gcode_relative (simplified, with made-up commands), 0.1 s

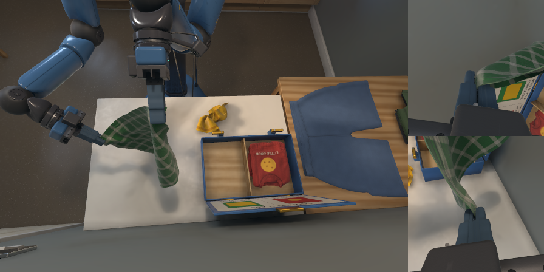R 545 -200 309, 35 76 -55, 93 -20 31, 2. L 583 11 563, 86 0 -50, -50 0 -86, 6. Base. Camera 751 64 947, -31 9 -95, 6 100 7

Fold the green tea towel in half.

T1 G91 G1 X4.1 Y-6.9 Z5.6 A-2.8 B-1.7 C-1.2 S0.0
T2 G91 G1 X2.3 Y4.5 Z-5.2 A0.2 B0.2 C0.0 S3.4
